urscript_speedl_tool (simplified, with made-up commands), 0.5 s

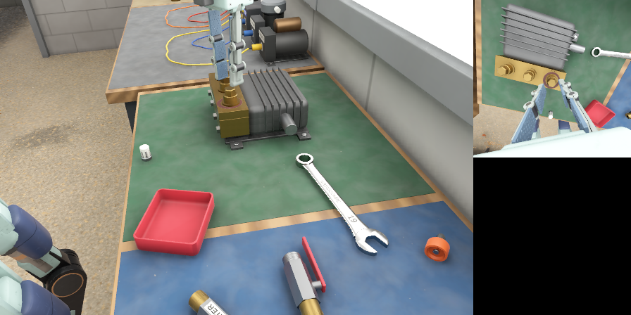R -32 278 675, 0 100 -1, 63 -1 -78, 34. Base. Camera 1275, -3 58 81, 100 6 0

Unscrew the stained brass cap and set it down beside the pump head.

speedl(in_tool([0.000, -0.001, 0.043, 0.02, 0.00, -0.02]), a=5)
rq_move(192)
set_base([0.000, 0.000, 0.000])
